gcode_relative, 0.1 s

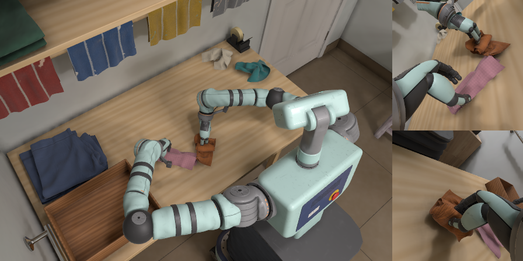R 460 71 853, 7 -7 -99, -66 75 -10, 5, tips 12 29 104, 18 46 105, 4 47 104. L 474 266 912, 0 0 -100, -56 83 0, 37, tips 13 -14 104, 18 -64 105, 3 -64 105. Base. Camera -114 575 2052, 44 -35 -83, -60 -80 2

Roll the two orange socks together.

T1 G91 G1 X-2.3 Y2.1 Z3.3 A-2.9 B-2.8 C0.4 S0.0
